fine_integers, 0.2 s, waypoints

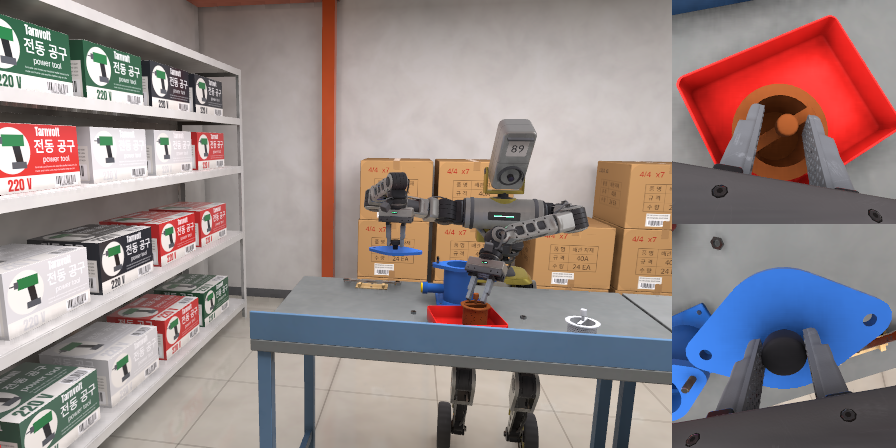R 423 -384 1048, 0 0 -100, -12 -99 0, 33. L 602 -124 933, 56 -29 -78, -45 -89 0, 34. Base. Camera 2009 -240 1384, -96 -21 -17, -22 98 1
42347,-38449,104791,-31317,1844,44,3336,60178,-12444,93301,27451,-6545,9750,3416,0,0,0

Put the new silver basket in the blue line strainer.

42311,-38383,105139,-31320,1846,32,0,60151,-12420,93779,27431,-6544,9752,3416,-3,-6,0
